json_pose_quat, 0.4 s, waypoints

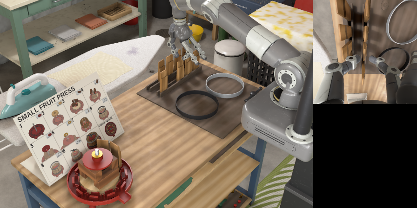R 753 -209 169, -5 -1 -100, -100 -6 5, 23, tips 0 -24 176, 30 125 157, 0 22 178, -30 125 157. Base. Camera -435 1197 1266, 55 -57 -61, -72 -69 0
{"arm": {"position": [0.753, -0.209, 0.169], "rotation": [0.021, 0.726, -0.687, -0.017], "gripper": 0.023, "thumb": [0.000, -0.024, 0.176], "index": [0.030, 0.125, 0.157], "middle": [0.000, 0.022, 0.178], "ring": [-0.030, 0.125, 0.157]}, "base": [0.000, 0.000, 0.000]}

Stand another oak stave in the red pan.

{"arm": {"position": [0.752, -0.211, 0.144], "rotation": [0.016, 0.723, -0.690, -0.017], "gripper": 0.018, "thumb": [0.000, -0.020, 0.176], "middle": [0.000, 0.018, 0.178]}}
